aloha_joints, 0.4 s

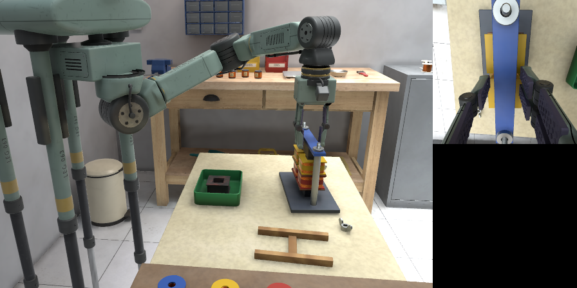R joints -60 111 79 94 68 99 28, 720 82 145, 0 0 -100, -91 -42 0, 40. Torso joints 585. Base. Camera 886 -757 429, -42 84 -33, 90 44 -1
[-1.052, 1.943, 1.371, 1.643, 1.184, 1.732, 0.481, 0.33, 0.585, 0.000, 0.000, 0.000]

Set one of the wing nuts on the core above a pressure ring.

[-1.040, 2.011, 1.316, 1.534, 1.129, 1.818, 0.515, 0.33, 0.585, 0.000, 0.000, 0.000]
